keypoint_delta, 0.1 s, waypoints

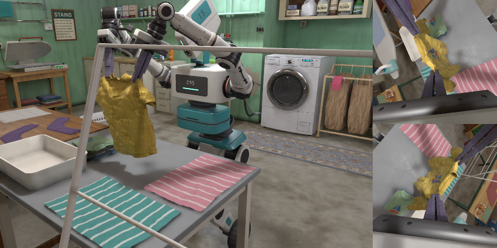R -309 172 1203, 1 90 -44, -16 -43 -89, 2. L -187 173 1101, -43 90 -7, 78 41 48, 3. Base. Camera 553, 0 30 95, 100 1 0

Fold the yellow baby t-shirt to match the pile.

R498504502499498494501502502 L499504500495497498502501502 B500500500
